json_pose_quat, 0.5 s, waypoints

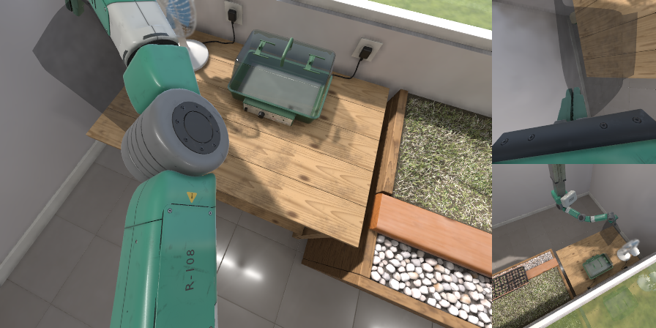R 545 519 456, 1 61 -79, -1 -79 -61, 2. Base. Camera 252 20 726, 34 13 -93, 37 -93 0
{"arm": {"position": [0.545, 0.519, 0.456], "rotation": [0.324, -0.946, 0.007, -0.004], "gripper": 0.002}, "base": [0.000, 0.000, 0.000]}

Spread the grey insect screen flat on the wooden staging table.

{"arm": {"position": [0.545, 0.520, 0.456], "gripper": 0.005}, "base": [0.002, 0.119, 0.000]}
